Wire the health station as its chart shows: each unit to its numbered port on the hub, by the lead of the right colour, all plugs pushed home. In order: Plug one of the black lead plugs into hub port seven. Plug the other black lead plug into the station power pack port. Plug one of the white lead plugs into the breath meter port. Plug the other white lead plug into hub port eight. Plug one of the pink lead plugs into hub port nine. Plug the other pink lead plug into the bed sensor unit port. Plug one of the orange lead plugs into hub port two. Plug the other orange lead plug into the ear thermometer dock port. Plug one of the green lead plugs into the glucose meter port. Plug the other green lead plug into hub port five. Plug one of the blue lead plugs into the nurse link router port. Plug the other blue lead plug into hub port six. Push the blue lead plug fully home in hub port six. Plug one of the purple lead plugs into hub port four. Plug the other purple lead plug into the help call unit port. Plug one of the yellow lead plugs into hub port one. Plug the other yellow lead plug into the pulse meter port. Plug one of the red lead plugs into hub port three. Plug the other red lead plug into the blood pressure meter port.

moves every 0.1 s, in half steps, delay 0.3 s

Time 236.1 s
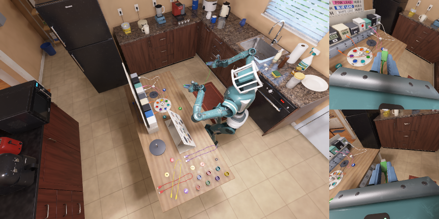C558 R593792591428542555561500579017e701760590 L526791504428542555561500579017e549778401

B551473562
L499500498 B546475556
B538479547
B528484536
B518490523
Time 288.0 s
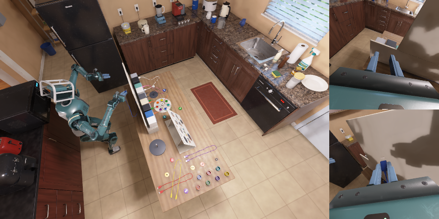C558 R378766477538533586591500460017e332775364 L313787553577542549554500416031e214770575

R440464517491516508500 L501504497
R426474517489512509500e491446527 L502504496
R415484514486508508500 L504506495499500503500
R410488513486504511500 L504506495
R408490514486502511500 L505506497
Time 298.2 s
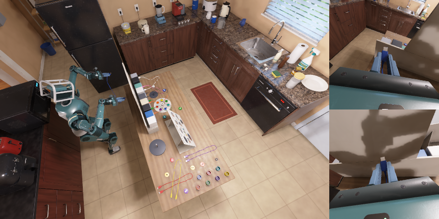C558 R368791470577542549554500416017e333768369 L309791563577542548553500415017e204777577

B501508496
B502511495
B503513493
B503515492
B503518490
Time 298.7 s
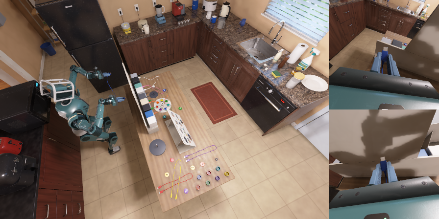C558 R367791471577542548553500415017e330768371 L309791565577542548552500415017e204777580

B504520489
B504522488
B505523488
B505526486
B505528485
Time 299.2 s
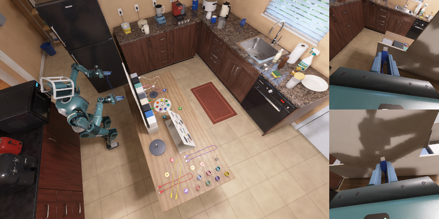C558 R364791476579542545550500413017e324768376 L310791571579542545549500413017e205777591

B506529484
B506530484
B506532483
B507534482
B507535481
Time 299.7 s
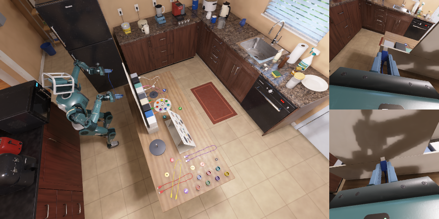C558 R360791482581542541545500411017e314768386 L311791581581542540544500410017e208777607

B507536481
B507537480
B508537480
B508538479
B508539480
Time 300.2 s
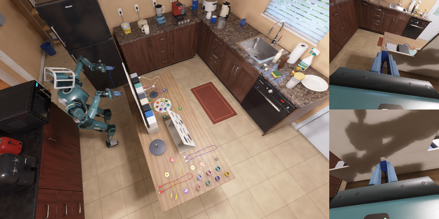C558 R356791491584542535538500408017e302768398 L314791593584542534538500407017e213777627

B508540479
B508539479
B508539479
B508539479
B507538479
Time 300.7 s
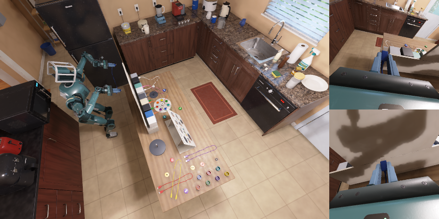C558 R352791501586542528531500405017e291768413 L318791606587542527530500405017e221777648

B507538480
B508537480
B508537480
B507536481
B506534482
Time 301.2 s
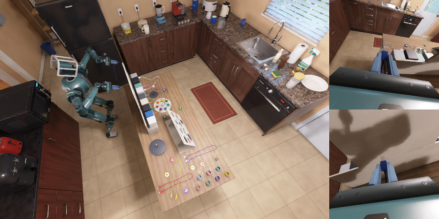C558 R348791512588542521523500403017e281768429 L323791619589542520523500403017e229777668

B507533482
B507532482
B506531483
B505530484
B505528486
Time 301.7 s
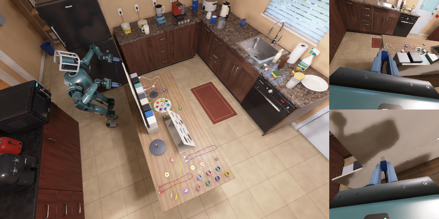C558 R346791521590542514516500401017e273768443 L329791630590542514515500401017e239777686

B505526486
B505524487
B505522488
B504520490
B503517491
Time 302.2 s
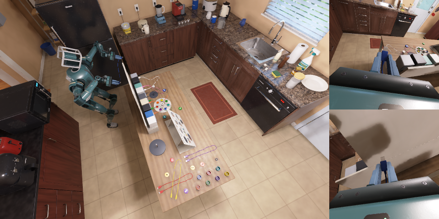C558 R344791529590542509510500400017e267768455 L334791639590542509509500400017e247777699

B503515492
B502513493
B502511494
B502508495
B501506497
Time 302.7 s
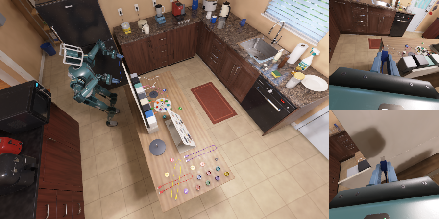C558 R344791534591542506506500400017e264768463 L337791644591542505506500400017e252777707

B500504498
hold
B500502499
B501506497
B501511495
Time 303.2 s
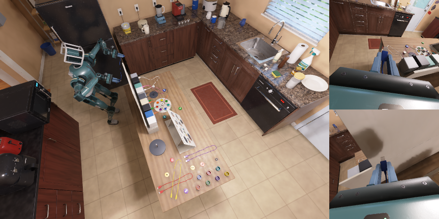C558 R344791536591542504505500400017e263768465 L338791646591542504504500400017e254777710

B500515493
B500518491
B501521489
B501524488
B501527487
